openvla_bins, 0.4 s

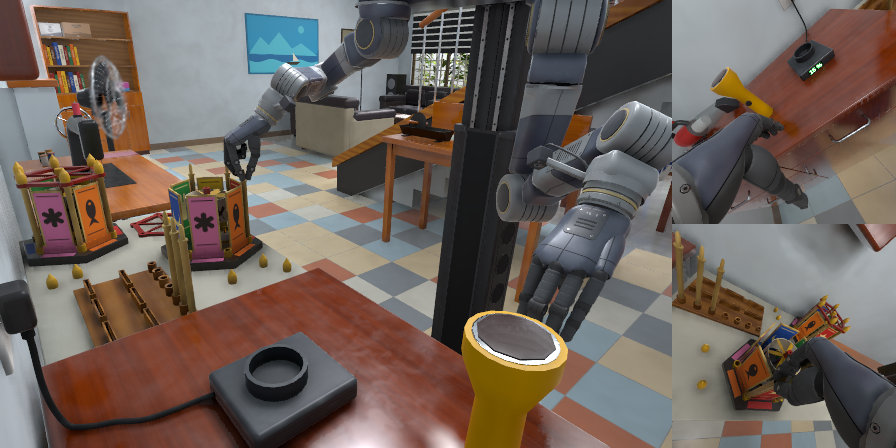R -218 -117 960, -5 94 35, -94 7 -33, 0, tips 15 37 125, 24 50 125, 6 50 124, -10 40 62, -21 40 56. L 264 110 508, -1 93 37, 78 -23 59, 96, tips 15 12 123, 21 -106 124, 4 -106 125, -13 -107 122, -28 -104 102. Base. Camera 1181, 1 -93 -37

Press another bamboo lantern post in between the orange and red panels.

130 127 128 128 128 128 40 127 120 129 129 139 129 128 139 129 128 128 130 128 128 129 128 128 128 128 128 128 255 128 128 128 128 128 128 128 128 128 128 128 128 128 128 128 128 128 128
